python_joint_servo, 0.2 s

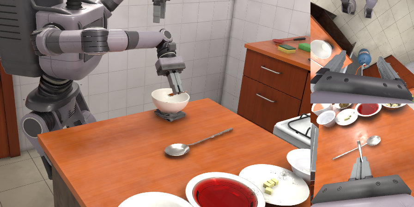R joints 105 31 -105 91 -119 99 109, 567 -275 152, 43 -56 -71, -79 -61 0, 5. L joints 139 23 -108 84 -46 99 -122, 404 120 322, 0 0 -100, 0 100 0, 94. Torso joints 355. Camera 747 -1525 650, -19 90 -40, 97 22 5
right.servo_j([1.837, 0.548, -1.828, 1.591, -2.081, 1.720, 1.902])
right.gripper.move(0.005)
left.servo_j([2.425, 0.402, -1.879, 1.470, -0.809, 1.723, -2.138])
left.gripper.move(0.094)
torso.move(0.355)

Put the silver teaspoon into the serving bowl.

right.servo_j([1.816, 0.417, -1.832, 1.565, -2.106, 1.785, 1.991])
right.gripper.move(0.000)
left.servo_j([2.425, 0.401, -1.879, 1.470, -0.809, 1.723, -2.137])
